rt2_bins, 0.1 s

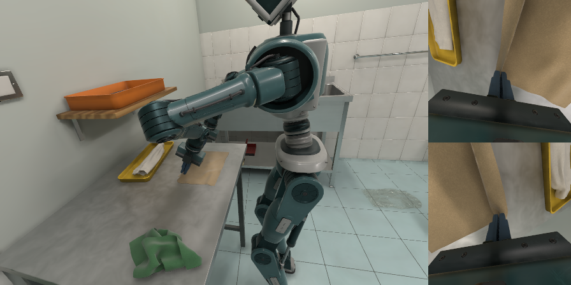R 428 -132 868, 46 0 -89, 89 -2 46, 2. L 427 108 867, 46 0 -89, -89 1 -46, 2. Base. Camera 66 767 1330, 28 -86 -42, -96 -26 -10

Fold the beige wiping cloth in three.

0 126 127 123 128 128 128 253 126 128 123 128 128 128 254 128 128 128
